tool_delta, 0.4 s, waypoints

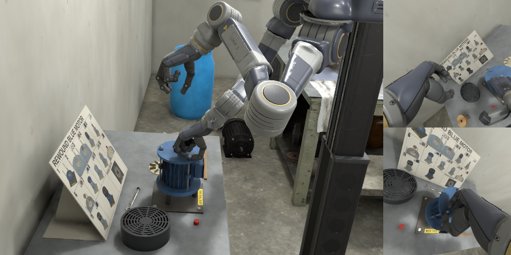R 31 708 1259, 1 100 0, -93 1 36, 8, tips 18 30 106, 18 64 108, 7 43 74, -10 41 65, -22 40 58. L -20 427 1143, -2 100 -1, 98 2 -19, 26, tips 15 -27 124, 24 -67 125, 7 -67 125, -10 -40 66, -21 -39 59. Base. Camera 898, 2 43 90, 100 -5 0

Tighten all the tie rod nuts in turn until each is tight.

R501501500500500443501t500499500i500500500m500500500r500499500l500500500 L500500500500500500501i500500499m500500500r500500500l500500500 B500500500
